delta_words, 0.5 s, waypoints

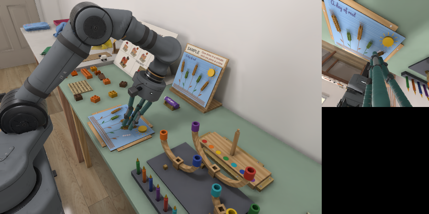R -114 486 631, -45 89 -8, 87 46 16, 16. Base. Camera 1276, 0 55 84, 100 -1 0

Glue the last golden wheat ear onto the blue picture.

R left 13 down 13 near 9 ccw 3 close 2 B500500500
